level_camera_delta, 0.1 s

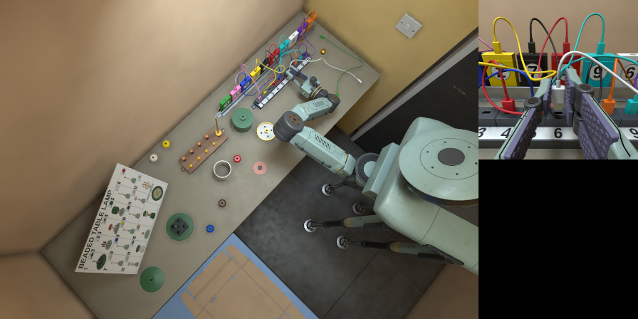R 269 1344 752, -71 8 70, 70 -1 71, 16. Base. Camera 1440, 1 97 23, 100 -1 0

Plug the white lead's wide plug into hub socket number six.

R492510508499500500484 B500500500
